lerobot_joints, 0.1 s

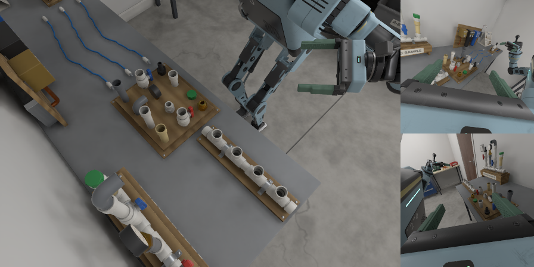R joints 54 42 17 127 -62 82 -22, 392 -231 1147, 20 96 -18, 98 -21 -1, 110. L joints -22 55 85 132 -41 60 -30, 324 379 1161, 65 -74 -18, -73 -67 12, 110. Torso joints 395. Base. Camera 750 578 1637, -23 -39 -89, -81 59 -5
{"right_j1.pos": 53.7, "right_j2.pos": 41.6, "right_j3.pos": 17.0, "right_j4.pos": 126.8, "right_j5.pos": -62.4, "right_j6.pos": 81.7, "right_j7.pos": -21.6, "right_grip.pos": 100, "left_j1.pos": -22.1, "left_j2.pos": 55.0, "left_j3.pos": 85.2, "left_j4.pos": 132.1, "left_j5.pos": -40.7, "left_j6.pos": 60.0, "left_j7.pos": -29.9, "left_grip.pos": 100, "t1.pos": 395.0, "forward.pos": 0.0, "left.pos": 0.0, "turn_left.pos": 0.0}

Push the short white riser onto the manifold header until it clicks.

{"right_j1.pos": 53.8, "right_j2.pos": 41.6, "right_j3.pos": 16.8, "right_j4.pos": 127.0, "right_j5.pos": -62.4, "right_j6.pos": 81.6, "right_j7.pos": -21.4, "right_grip.pos": 100, "left_j1.pos": -22.1, "left_j2.pos": 54.8, "left_j3.pos": 85.2, "left_j4.pos": 131.9, "left_j5.pos": -40.6, "left_j6.pos": 60.3, "left_j7.pos": -30.1, "left_grip.pos": 100, "t1.pos": 395.0, "forward.pos": 8.4, "left.pos": -22.7, "turn_left.pos": 1.1}
